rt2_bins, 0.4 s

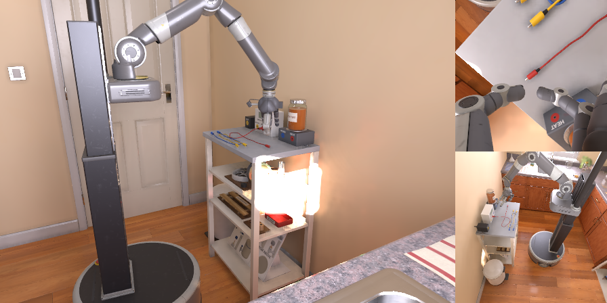R 653 -65 935, 2 3 -100, 56 83 4, 18, tips 0 -22 158, 30 123 158, 0 19 160, -30 125 157. Base. Camera -11 -1358 1292, 32 90 -30, 94 -34 -1

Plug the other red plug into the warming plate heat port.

0 129 139 105 128 128 131 205 128 123 129 128 128 128 128 133 128 128 128 128 128 128 128
